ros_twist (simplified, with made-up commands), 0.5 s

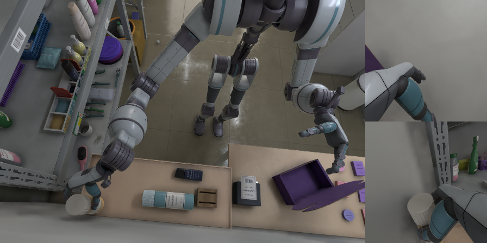R 774 -667 189, 70 -8 -71, -11 -99 0, 56, tips 21 19 153, 30 95 154, 5 96 154. L 571 136 380, 61 -78 15, -79 -61 4, 119, tips 21 13 152, 30 -130 154, 6 -130 154. Base. Camera 760 -348 1045, -37 4 -93, -5 100 6

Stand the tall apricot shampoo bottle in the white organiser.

right_twist: {linear: {x: -0.083, y: -0.044, z: 0.066}, angular: {x: -0.01, y: -0.02, z: -0.05}}
right_gripper: {position: 0.041}
right_thumb: {thumb_x: 0.000, thumb_y: 0.000, thumb_z: 0.000}
right_index: {index_x: 0.000, index_y: 0.000, index_z: 0.000}
right_middle: {middle_x: 0.000, middle_y: 0.000, middle_z: 0.000}
left_twist: {linear: {x: 0.000, y: 0.000, z: 0.000}, angular: {x: 0.00, y: 0.00, z: 0.00}}
left_gripper: {position: 0.119}
left_thumb: {thumb_x: 0.000, thumb_y: 0.000, thumb_z: 0.000}
left_index: {index_x: 0.000, index_y: 0.000, index_z: 0.000}
left_middle: {middle_x: 0.000, middle_y: 0.000, middle_z: 0.000}
cmd_vel: {linear: {x: 0.000, y: 0.000}, angular: {z: 0.000}}
